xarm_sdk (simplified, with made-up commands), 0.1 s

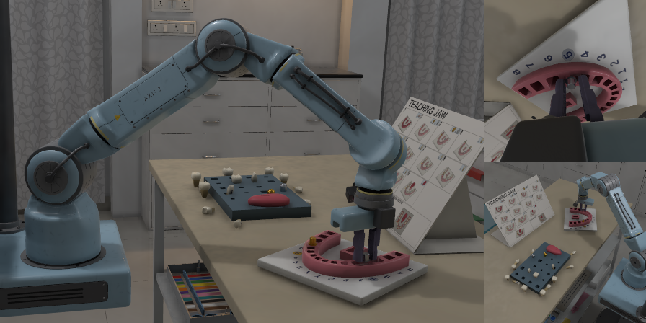R 589 -294 57, 0 0 -100, -98 -20 0, 19. Base. Camera 41 -1372 494, 26 94 -23, 96 -26 3
arm.set_servo_cartesian([588.8, -293.8, 57.1, 179.9, -0.2, -78.6])
arm.set_gripper_position(226)
base.move(0.0, 0.0, 0.0)

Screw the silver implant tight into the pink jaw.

arm.set_servo_cartesian([586.8, -292.6, 57.1, 179.9, -0.2, -69.1])
base.move(0.0, -0.1, 0.0)
